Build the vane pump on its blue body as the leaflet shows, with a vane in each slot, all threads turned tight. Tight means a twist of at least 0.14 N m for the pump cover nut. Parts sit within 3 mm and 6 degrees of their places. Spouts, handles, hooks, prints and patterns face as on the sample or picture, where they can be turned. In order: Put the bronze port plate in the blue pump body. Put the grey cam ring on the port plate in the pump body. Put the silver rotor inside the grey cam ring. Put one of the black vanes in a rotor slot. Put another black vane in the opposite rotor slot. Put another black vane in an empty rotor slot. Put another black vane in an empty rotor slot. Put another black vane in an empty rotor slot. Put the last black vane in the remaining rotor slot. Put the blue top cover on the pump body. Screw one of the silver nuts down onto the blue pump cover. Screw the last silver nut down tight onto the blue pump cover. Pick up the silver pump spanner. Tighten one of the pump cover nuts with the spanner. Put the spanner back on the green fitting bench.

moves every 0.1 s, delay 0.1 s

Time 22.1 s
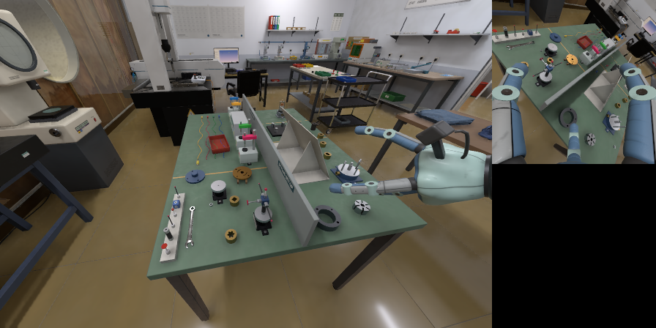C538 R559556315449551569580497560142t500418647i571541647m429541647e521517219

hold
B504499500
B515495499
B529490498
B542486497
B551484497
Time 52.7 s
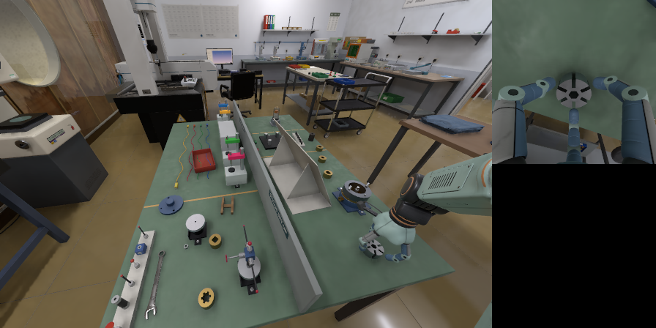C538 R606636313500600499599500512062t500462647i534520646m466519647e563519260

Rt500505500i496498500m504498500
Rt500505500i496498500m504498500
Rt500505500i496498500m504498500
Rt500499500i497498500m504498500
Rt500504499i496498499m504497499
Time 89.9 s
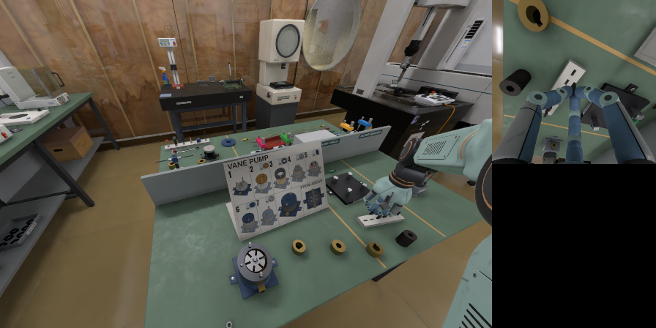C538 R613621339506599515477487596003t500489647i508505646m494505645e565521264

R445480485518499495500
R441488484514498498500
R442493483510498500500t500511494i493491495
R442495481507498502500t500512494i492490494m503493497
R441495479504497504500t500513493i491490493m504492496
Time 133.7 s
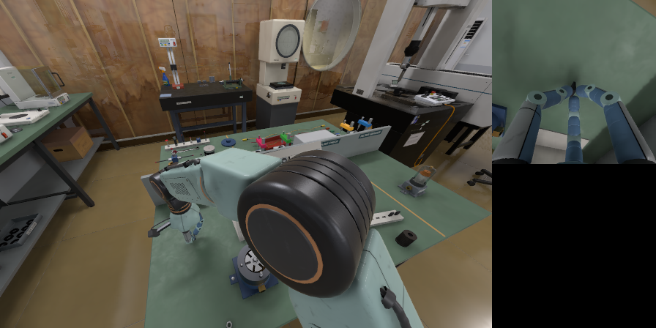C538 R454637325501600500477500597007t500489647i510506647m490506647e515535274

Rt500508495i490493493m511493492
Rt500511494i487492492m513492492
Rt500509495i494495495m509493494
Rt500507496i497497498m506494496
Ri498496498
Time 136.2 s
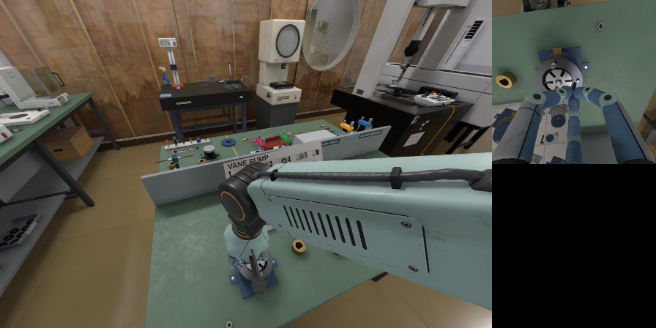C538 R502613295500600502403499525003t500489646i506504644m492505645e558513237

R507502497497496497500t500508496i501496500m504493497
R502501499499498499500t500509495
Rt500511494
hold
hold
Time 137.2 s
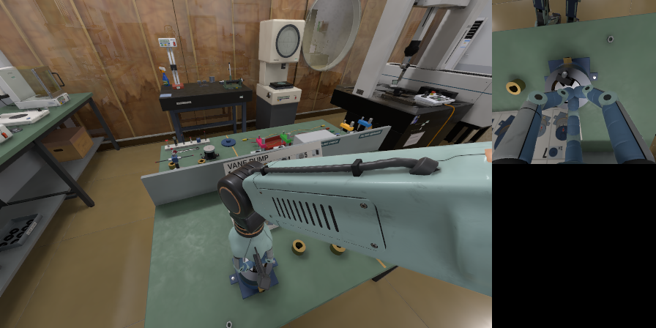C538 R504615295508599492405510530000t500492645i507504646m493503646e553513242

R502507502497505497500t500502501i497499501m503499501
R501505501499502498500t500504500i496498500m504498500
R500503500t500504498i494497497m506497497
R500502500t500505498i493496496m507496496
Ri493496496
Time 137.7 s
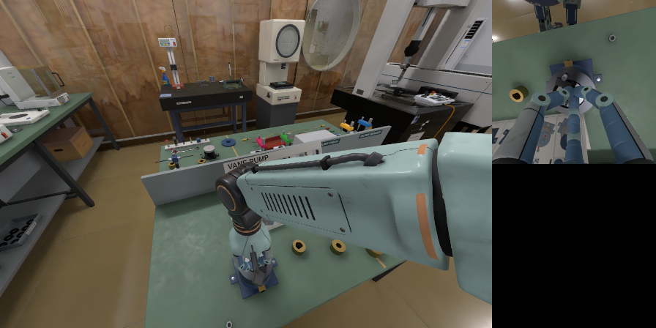C538 R505618295510599489407514535000t500493647i506504648m494503647e550514245

R500500500
hold
R500495500
R500489500500502500500
R502487500501511502500
R503490499503521503500
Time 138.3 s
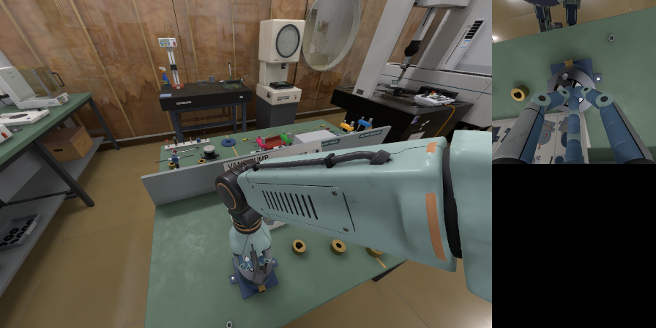C538 R505615295510599489408513538000t500493647i506504648m494503647e552513243

R503494498504527504500
R503497499503530504500m506497497
R504499499502532505500
R504500500501531505500t500504498
R504501499500531505500
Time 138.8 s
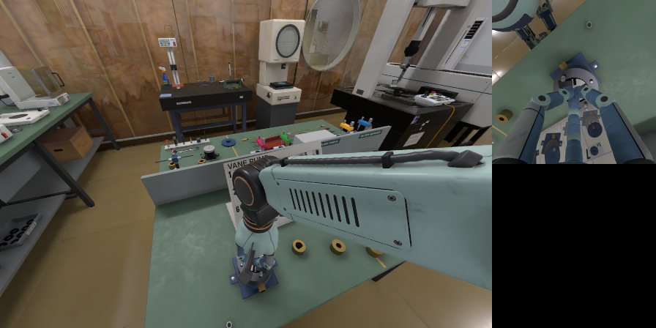C538 R507613295496600493441504581000t500493647i506504648m493504648e557512236

R503502499500531504500
R504502499499531504500
R504501499498531505500
R503502499497531505500i494497497
R503502499496531505500
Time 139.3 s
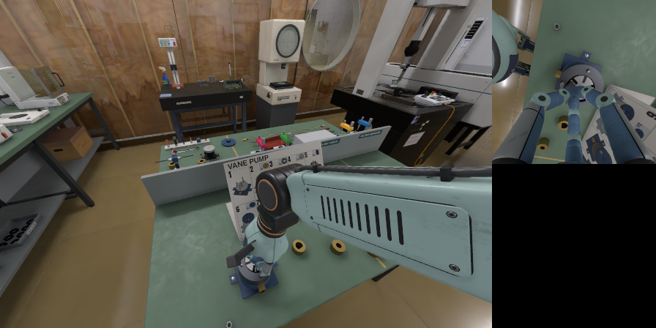C538 R508613294485599497496503600000t500493647i506504648m493504648e560512230

R504502499496531506500m506497497
R504501499495531506500
R504501499494530506500
R503502499494530506500
R503502499493530506500t500503498
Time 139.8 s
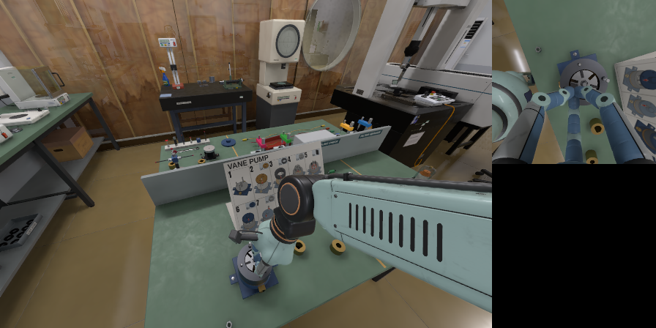C538 R510614294473596500552515584000t500493647i506504648m493504648e560512224

R504501499492530506500
R504501499491529506500
R504501499491529506500
R504501499491529507500m506498497
R504501499490528507500
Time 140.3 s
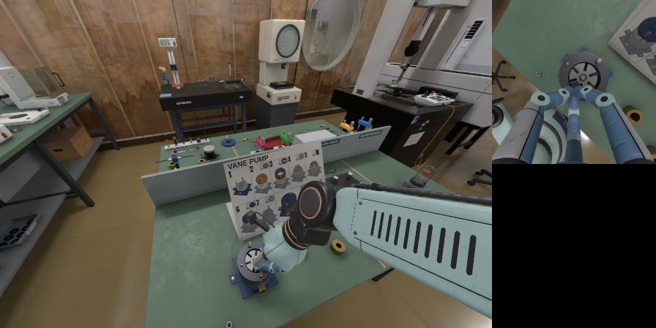C538 R512615294463593504585533540000t500492647i506504648m494504648e559512219

R503502499489528507500
R503502500489527507500
R503501499491521506500
R502501499494514504500
R501501500497507502500
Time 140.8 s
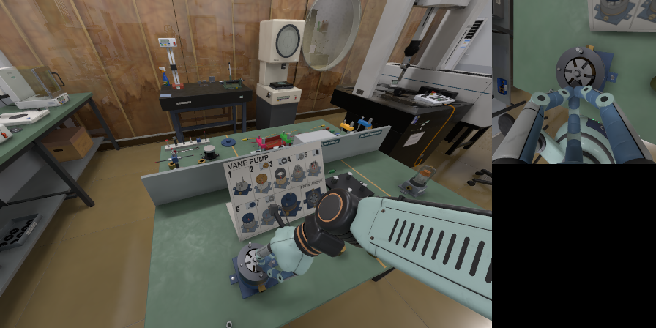C538 R513615293453588507588547491000t500492647i506504648m494504648e557512217

R500500500
hold
Rt500504498
Rm505497497
R500503500
R500507500
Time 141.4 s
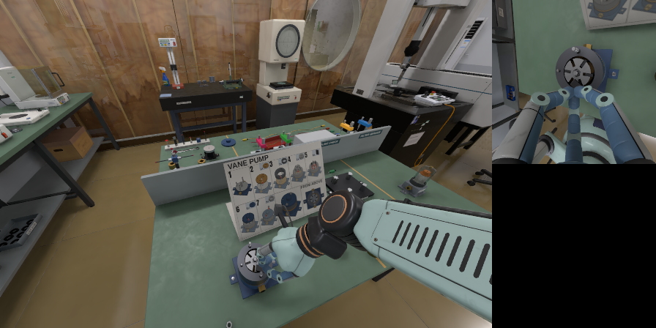C538 R513616293453588507587548486000t500492647i506504648m493504647e557512217

R500509500
R501509500500500499500
R500508499
R500506499
R500503500
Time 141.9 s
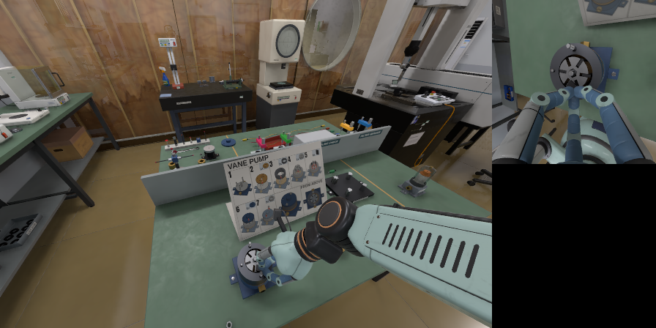C538 R513620293453588507587547486000t500492647i506503647m493503647e556512220

Rt500504498
hold
Rm505499497
Rt500504498i495499497
R501502501499497500500
R502501502499493500500
R503501503500490500500
R503501503500488500500t500503498
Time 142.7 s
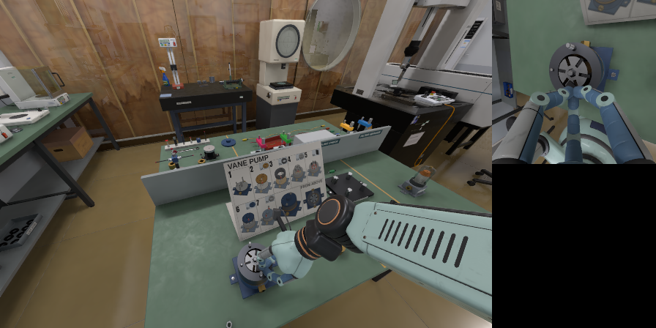C538 R514620293453588503588547492000t500492647i506503647m493503647e555512223

R503501503500487500500
R504501503500487500500
R504501503500489500500
R503501503500491500500i495499498
R502501501500494500500
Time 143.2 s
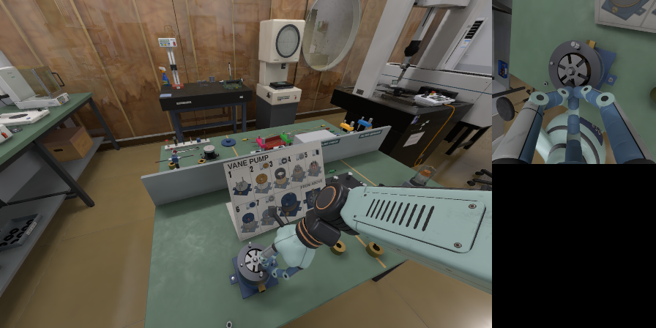C538 R516620295453588493587548511000t500492646i506503647m493503647e554512230

R501501501500497500500
hold
R500501500
hold
Rt500503498
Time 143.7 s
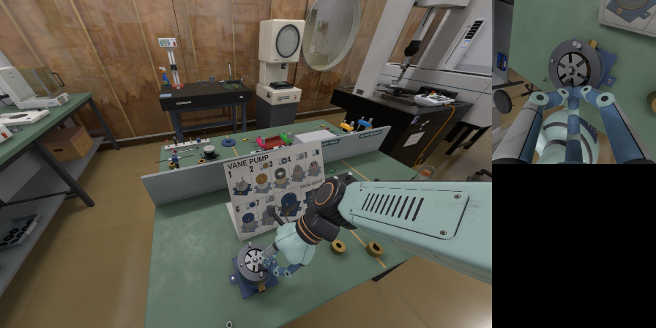C538 R516620295453588491587548515000t500492646i506503646m493503647e553512231

Ri496500498
hold
hold
hold
hold
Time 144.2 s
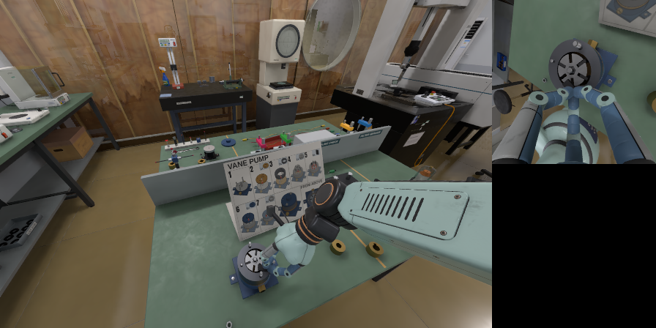C538 R516620295453588491587548515000t500492646i506503646m493503647e553512231

hold
R500499500t500501499i497501499m503499498
R500497500500501502500t500495500i504504500m497503500
R499496499499504507500t500488500i510508500m490507500
R499497498499507512500t500488501i512508501m489508501
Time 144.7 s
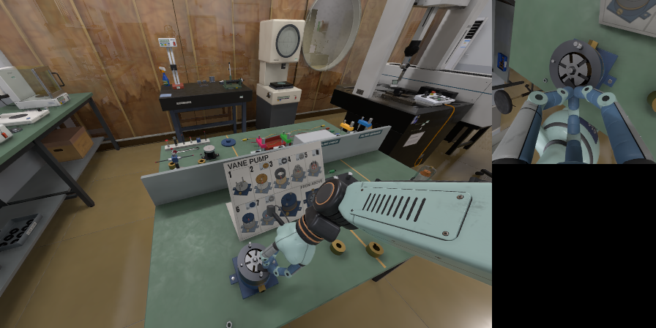C538 R516619295451587491586550514004t500489646i508505646m492505646e553512231

R498498497499508515500i509506501m491505501
R498498498499508516500i504502500m496502500
R498498499498507514500t500499500i501500500
R498498499498505510500t500501500
R499499499499502505500i500499500
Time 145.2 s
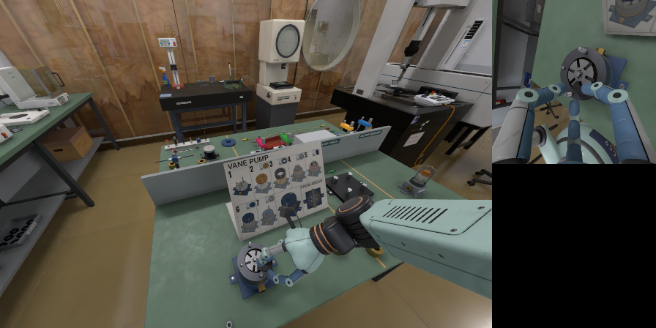C538 R515618294429571498571571501026t500479647i518511647m483510647e551512233

hold
hold
R500504500500501500500t500501500i499499500m501499500
R500508500500502500500
R499509500500502500500
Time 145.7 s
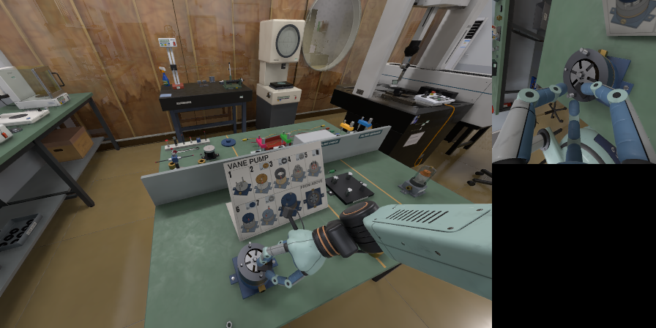C538 R514619294427569499569573499024t500480647i517510647m483510647e551512235

R499507500
R500504500
hold
hold
Rt500505500i495499500m504499500
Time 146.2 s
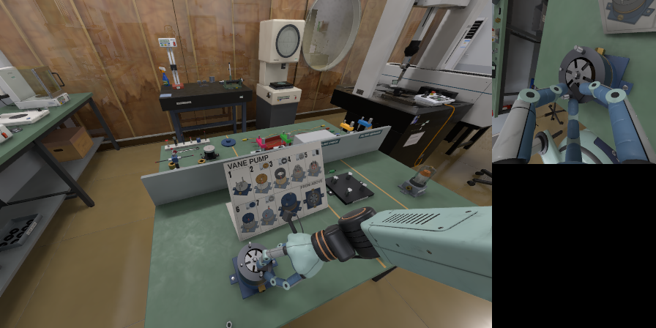C538 R514621294427568500568573498022t500481647i517508646m483508646e551512236

hold
Rt500505500i500501500m504499500
Rt500505500i502502500m504499500
Rt500505500m500501500
Rt500505500
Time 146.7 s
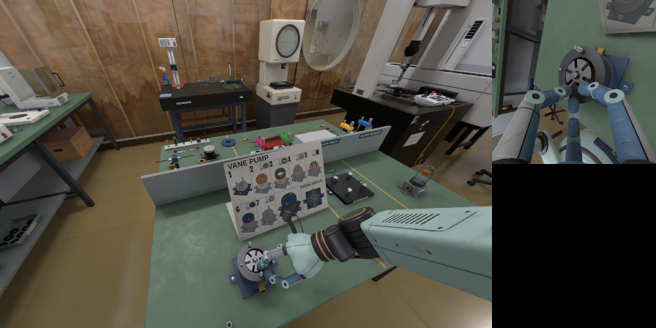C538 R514621294427569500569573498012t500489647i515508646m487507646e551512236

Rt500505500
Rt500505500
Rt500501499i499500500m501500500
Rt500503498i494498498m506497498
Rt500506496i490495495m511495495
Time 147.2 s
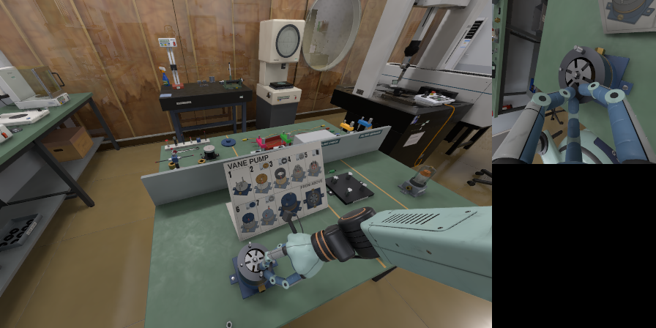C538 R514621294427569500569573498008t500494646i514507646m488506646e551512236

Rt500508495i487494493m513493493
Rt500507496
Rt500500501i496500499m504499498
Rt500498501i498501500m502501499
hold
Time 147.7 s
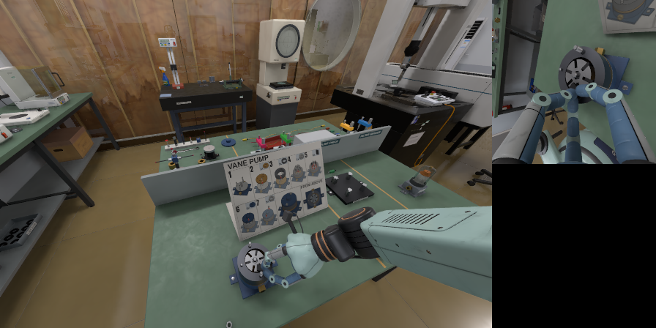C538 R514621294427569500569573498003t500496645i512505645m489505645e551512236

hold
Rt500502499i496500498m505499498
Rt500506497i492497496m510496495
Rt500507496i489495494m512495494
Rt500504498i492497496m509497496
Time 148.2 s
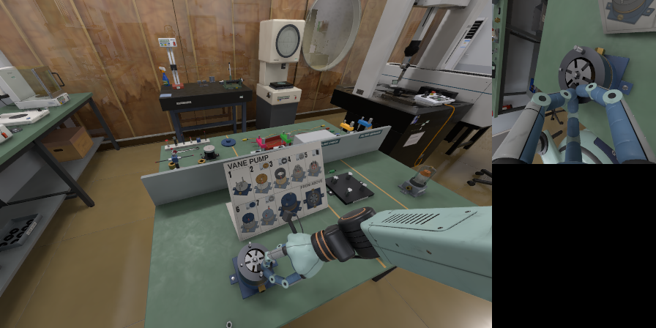C538 R514621294427569500569573498002t500498644i512505645m489504645e551512236

Rt500498501i498501500m502501500
hold
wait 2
Rt500501499i496500498m505499498
Rt500505497i492497496m510496495
Rt500507496i489495494m512495493
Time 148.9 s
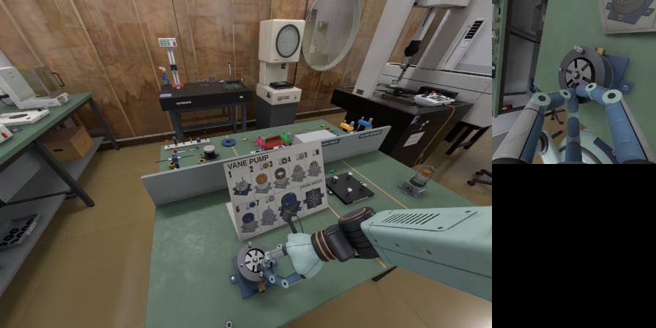C538 R514621294427569500569573498003t500496644i512505645m489504645e551512236

Rt500501500i496500499m505499498
Rt500498501i499502500m502501499
hold
hold
hold
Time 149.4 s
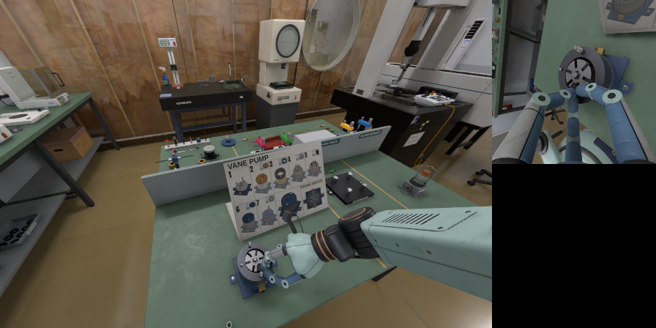C538 R514621294427569500569573498004t500496645i512505645m489505645e551512236

Rt500504498i494498497m507498497
Rt500507496i489495494m512495494
Rt500507496
Rt500500501i496500498m505499498
Rt500498502i499502500m503501500
Rt500498501
hold
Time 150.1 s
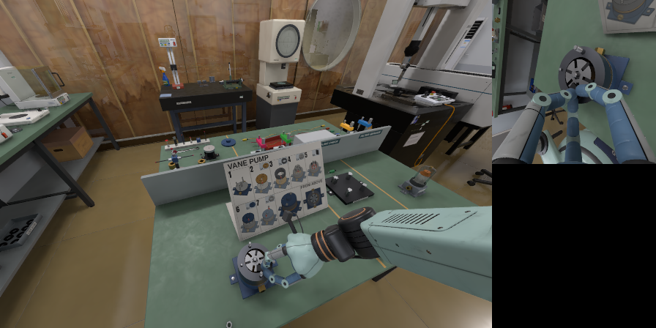C538 R514621294427569500569573498003t500496645i512505645m489504646e551512236

hold
Rm502501499
hold
Rt500502499i496500499m504499498
Rt500506497i491497496m509496495
Rt500507496i489495494m512495493
Rt500501500i497500499m505500498
Rt500498501i499501500m503501499
hold
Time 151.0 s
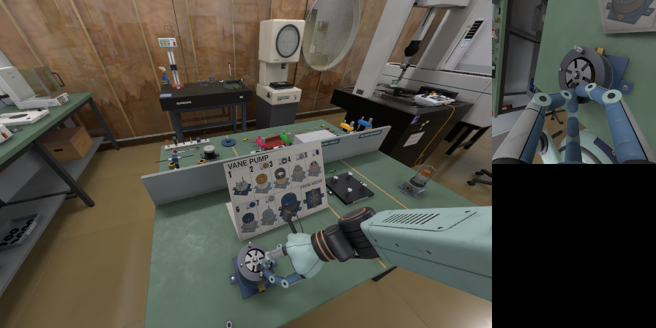C538 R514621294427569500569573498003t500496645i512505645m489504645e551512236

hold
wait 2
R500498500
R501495501
R501494501
R501495500t500503498i494498497m507498496
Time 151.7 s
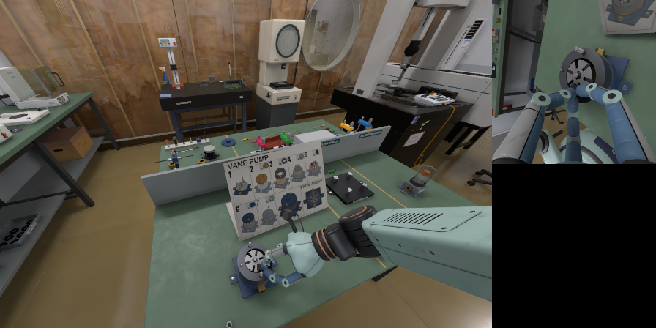C538 R514619294427569500569573498004t500496645i512506645m489505646e551512235

R501497500t500507496i489495494m512495493
Rt500504498i492497496m509497496
Rt500498501i499501499m502501499
hold
hold
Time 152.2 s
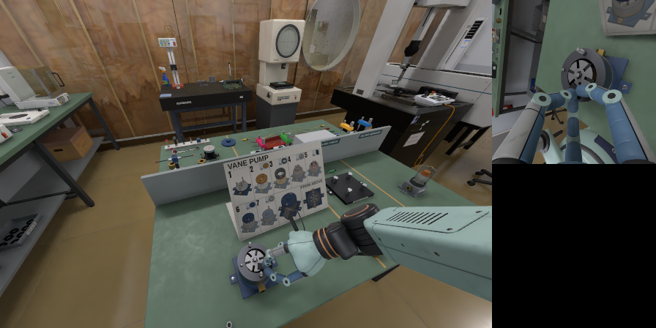C538 R515619294427569500569573498004t500496645i512506645m489505645e551512234

Rt500501500i498500499m504499499
Rt500504498i493497497m509496496
Rt500507496i489494494m512494493
hold
Rt500501500i496499499m506499498
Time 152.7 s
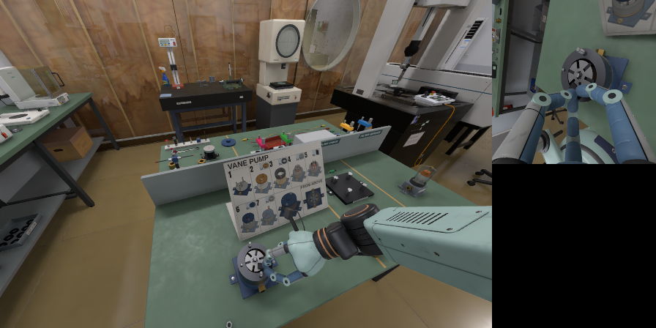C538 R515619294427569500569573498002t500498644i512505644m489504645e551512234

Rt500498501i499502500m503501499
Rt500498501
hold
hold
Rt500503499i495497498m507498497
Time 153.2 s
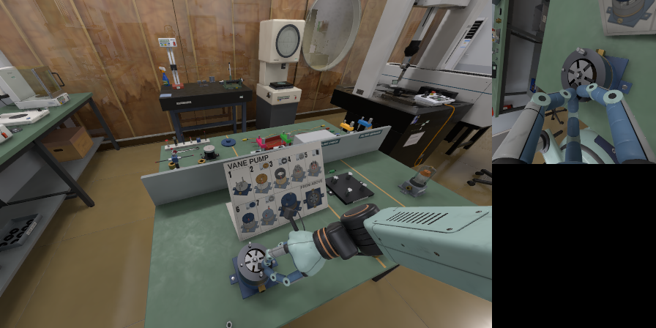C538 R515619294427569500569573498004t500496645i512507645m489505645e551512234

Rt500507496i490494494m511495493
Ri489494494m512495493
Rt500500499i496499498m506499497
Rt500497501i499501500m502501499
hold
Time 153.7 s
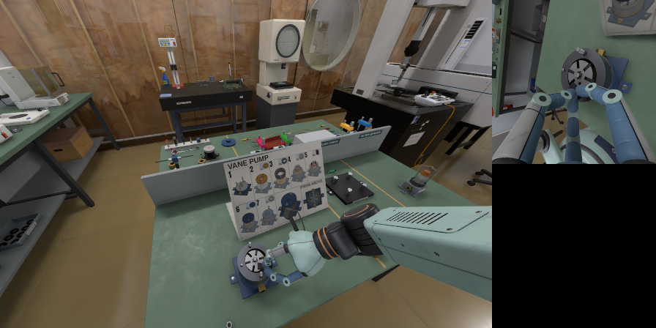C538 R515619294427569500569573498003t500496644i512505645m489505645e551512234

Rt500499501
Rt500501500i497500499m504499499
Rt500505498i492497496m509496496
Rt500507496i489495494m512494493
Rt500504498i491496496m510496495
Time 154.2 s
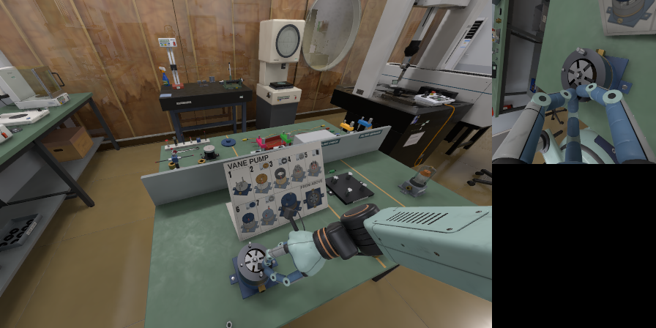C538 R515619294427569500569573498002t500498644i512505645m489504645e551512234

Rt500498501i499501500m503501499
hold
hold
hold
Rt500503499i494498497m506497497
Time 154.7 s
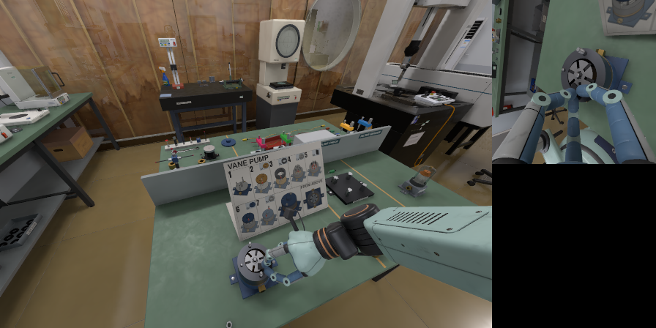C538 R515619294427569500569573498004t500496645i512506645m489505645e551512234

Rt500506496i490495494m511495494
Rt500505497i491495495
Rt500498501i499500500m503500499
hold
hold
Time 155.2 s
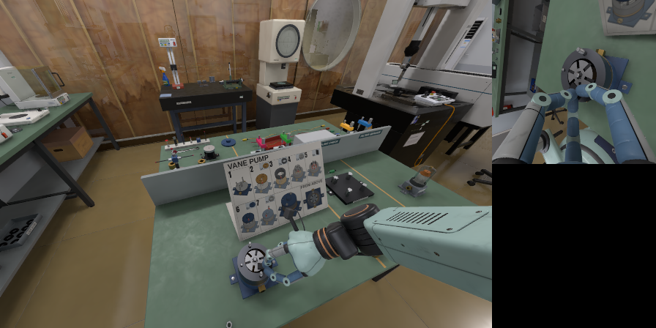C538 R515619294427569500569573498003t500496645i512506645m489505645e551512234

hold
Rt500501500i497500499m503500499
Rt500504498i492497496m508497496
Rt500507496i489495494m512495493
Rt500502499i495498497m507498497
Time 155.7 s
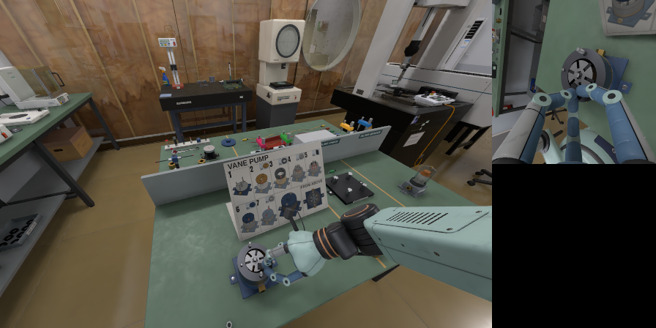C538 R515619294427569500569573498002t500498644i512505645m489504646e551512234

Rt500498501i499501499m503501499
hold
hold
Ri498499499m504499498
Rt500504497i493496496m509496495
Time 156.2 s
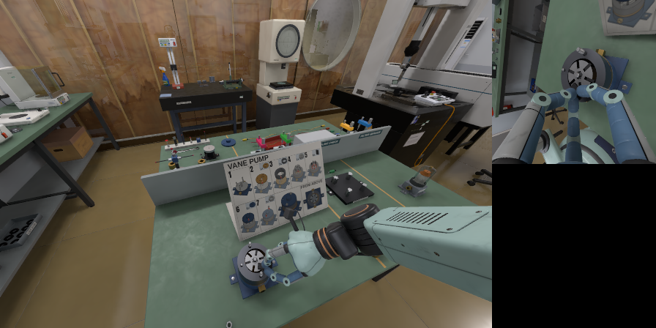C538 R515619294427569500569573498004t500496645i512506645m489505646e551512234

Rt500507496i489494494m512494493
Rt500505497i490496495m510495494
Rt500498501i499501500m503501499
Rm503501499
hold
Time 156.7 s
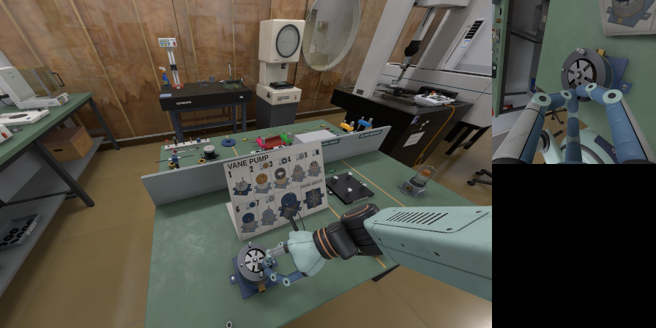C538 R515619294427569500569573498003t500496644i512506645m489505645e551512234

hold
Rt500502499i495498498m506498497
Rt500506497i490495495m511495494
R500497500t500507496i489495494m512494493
R500493500t500499500i497500499m504499498
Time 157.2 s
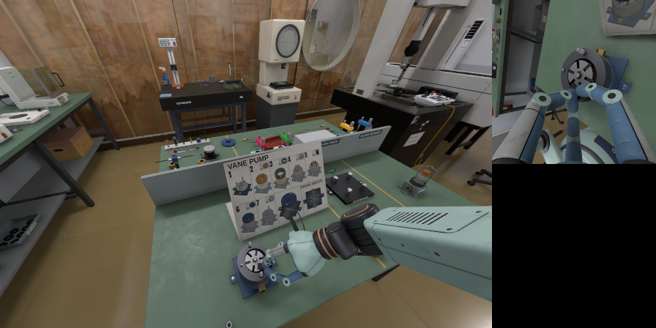C538 R515618294427569500569573498002t500498644i512505645m489504645e551512234

R499488500501500500500t500497501i499502500m503501499
R497484500501500498500t500498501
R491484502502499492500
R482486505504498484500t500502500i496499499m505498498
R475489507505498478500t500506497i491495495m510495494
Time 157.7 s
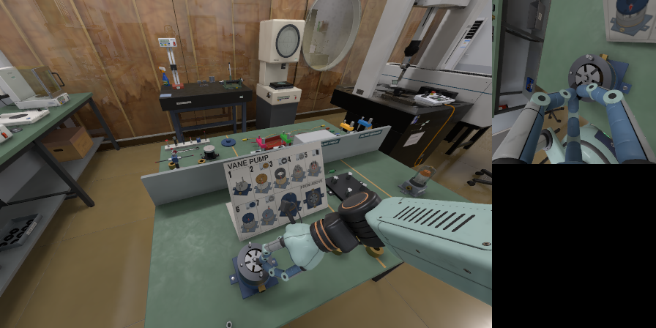C538 R511611295437578502578563502004t500496645i512506645m489505645e553512223

R472492509506498476500t500507496i489494494m512494493
R471497511506497475500t500503498i493497496m508497496
R470501511506497476500t500498501i499501499m503501499
R471506510506497476500
R473511510505496475500i499501500
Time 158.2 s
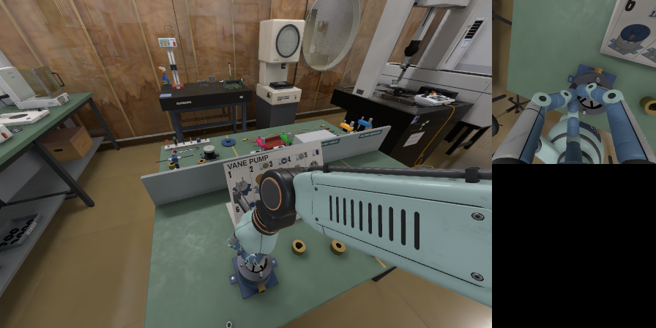C538 R496611301479597508597520512003t500496645i512506645m489505645e559512234

R474516510505496474500
R476519511505496475500t500501500i496498499m505498498
R477522510504496475500t500505497i491495495m510495495
R478524510503496474500t500507496i489494494m512494493
R479526510502495474500t500499500i497500499m504500498
